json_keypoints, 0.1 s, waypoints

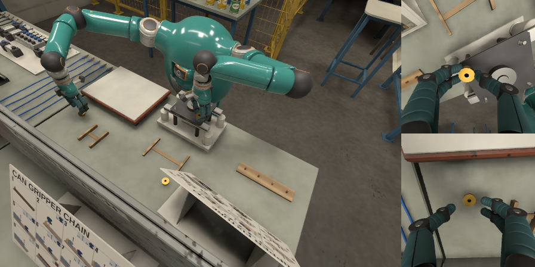R 495 -381 51, -1 0 -100, 14 99 0, 46, tips 0 -32 145, 12 31 147, -12 31 146. L 384 164 170, 0 1 -100, -62 -78 0, 19, tips 0 18 145, 12 -18 146, -12 -19 146. Base. Camera 914 345 765, -59 -18 -79, -40 91 8
{"right": {"points": [496.7, -380.4, 170.5, 490.8, -413.3, 50.6, 499.8, -347.7, 50.4], "thumb": [0.0, -32.3, 145.3], "index": [11.5, 31.0, 146.6], "middle": [-11.5, 31.1, 146.4]}, "left": {"points": [384.4, 163.1, 289.9, 371.7, 148.7, 169.8, 395.9, 179.0, 169.9], "thumb": [0.0, 17.5, 144.6], "index": [11.5, -17.9, 145.8], "middle": [-11.5, -19.0, 146.3]}, "base": [0.0, 0.0, 0.000]}

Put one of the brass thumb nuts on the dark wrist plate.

{"right": {"points": [496.8, -380.5, 170.5, 490.9, -413.3, 50.5, 499.9, -348.0, 50.4], "thumb": [0.0, -32.2, 145.8], "index": [11.5, 31.1, 146.2], "middle": [-11.5, 30.4, 146.5]}, "left": {"points": [385.2, 161.9, 287.9, 377.3, 152.2, 167.9, 392.2, 171.1, 167.8], "thumb": [0.0, 1.9, 137.4], "index": [11.5, -5.6, 141.6], "middle": [-11.5, -4.7, 141.6]}, "base": [0.2, 0.0, -0.001]}
